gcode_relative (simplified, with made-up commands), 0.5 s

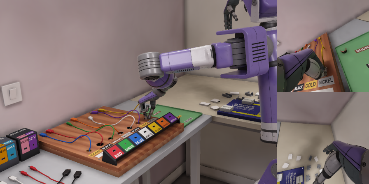R 562 -368 436, -44 18 -88, 83 -29 -47, 96, tips 15 -12 123, 21 106 124, 4 106 125, -13 107 122. L 494 280 55, -1 4 -100, -81 -59 -1, 0, tips 15 -41 124, 16 -54 125, 7 -44 67, -10 -41 60. Base. Camera -763 1141 645, 80 -52 -29, -55 -83 -5

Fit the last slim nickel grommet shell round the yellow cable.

T2 G91 G1 X0.5 Y-0.5 Z-1.1 A-2.5 B5.6 C-0.1 S0.0
